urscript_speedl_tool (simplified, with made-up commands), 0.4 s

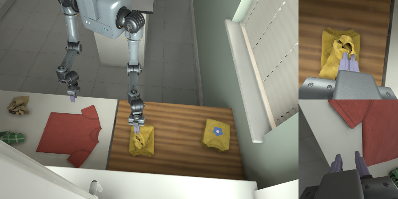R -489 1213 761, -17 97 -17, -3 -18 -98, 34. L -22 1171 493, 1 91 -42, -99 7 13, 5. Base. Camera 2093, 4 84 53, 100 -5 0

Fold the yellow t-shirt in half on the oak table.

right: speedl(in_tool([0.000, 0.000, 0.000, 0.00, 0.00, 0.00]), a=5)
right: rq_move(163)
left: speedl(in_tool([-0.033, -0.019, -0.052, 0.07, 0.04, -0.05]), a=5)
left: rq_move(236)
set_base([0.000, 0.000, 0.000])
